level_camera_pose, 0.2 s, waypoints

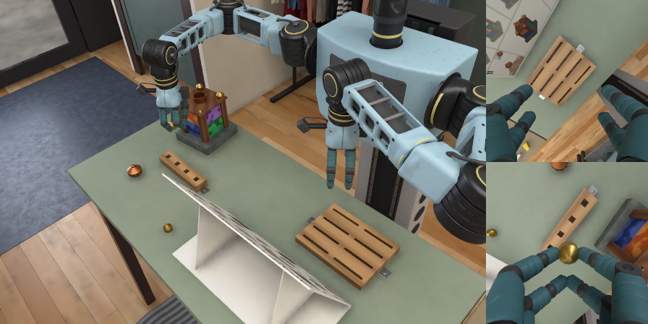R -253 703 942, 0 100 -1, 18 1 98, 18, tips 19 -15 130, 19 19 131, -19 6 127, -19 -6 127. L 151 644 664, 1 100 0, 18 0 98, 79, tips 19 48 131, 19 -48 131, -19 -48 131, -19 48 131. Base. Camera 895, -6 67 74, 100 10 0
R437676486500600499518501598018t500500500i500500500m500500500r500500500 L538661416501600500518500598079t500500500i500500500m500500500r500500500 B500500500

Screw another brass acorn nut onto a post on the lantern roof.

R435676508500600500560500580003t500513495i500480492m500493497r500508496 L538661416500600500518500598080m500499500r500501500
